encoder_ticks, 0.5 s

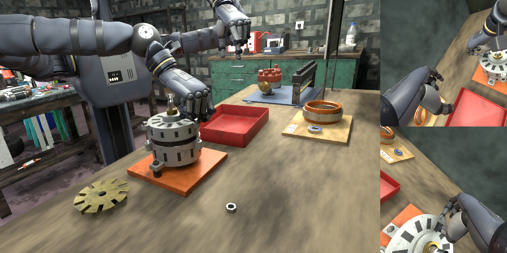R joints 107 27 -104 98 73 -58 57, 585 -22 141, 0 0 -100, 93 38 0, 0, tips 18 36 106, 18 57 108, 7 43 64, -10 41 57, -21 40 52. L joints 97 50 -64 113 79 -92 46, 512 179 273, 0 0 -100, -97 25 0, 45, tips 15 -6 125, 15 -87 125, 6 -44 74, -10 -40 66, -21 -39 60. Torso joints 609. Camera 1002 -344 345, -75 55 -37, 62 78 -9
3267,2350,864,3163,2883,1385,2699,0,18,36,106,18,57,108,7,43,64,-10,41,57,-21,40,52,3147,2618,1323,3329,2945,999,2568,45,15,-6,125,15,-87,125,6,-44,74,-10,-40,66,-21,-39,60,609

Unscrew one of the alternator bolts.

3200,2383,934,3066,3147,1469,2107,0,19,46,100,21,45,101,7,45,62,-10,42,56,-22,42,51,3147,2619,1324,3330,2946,999,2568,45,15,-6,125,15,-88,125,6,-44,74,-10,-41,66,-21,-39,60,609
